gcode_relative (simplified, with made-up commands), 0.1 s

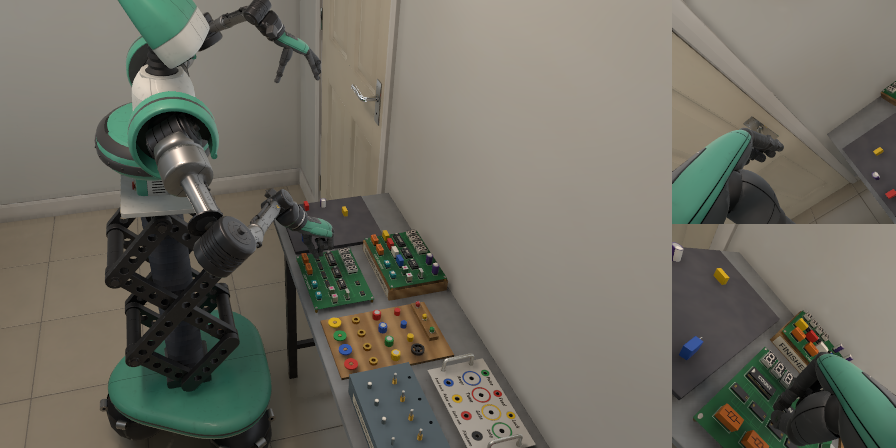R 366 -199 56, 7 -8 -99, 98 19 5, 0, tips 15 39 124, 17 51 125, 6 43 70, -10 40 63, -21 39 57. L 400 201 390, 0 0 -100, -100 0 0, 96, tips 15 12 123, 21 -106 124, 4 -106 125, -13 -107 122, -28 -104 102. Base. Camera 30 -1479 1119, 23 77 -59, 96 -27 2

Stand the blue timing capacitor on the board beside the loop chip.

T1 G91 G1 X-1.3 Y7.6 Z0.5 A-2.3 B-0.6 C5.0 S9.5
T1 M100 (thumb) 0.0 -2.1 0.0
T1 M100 (index) -0.4 2.1 -0.5
T1 M100 (ring) 0.2 -0.1 1.0
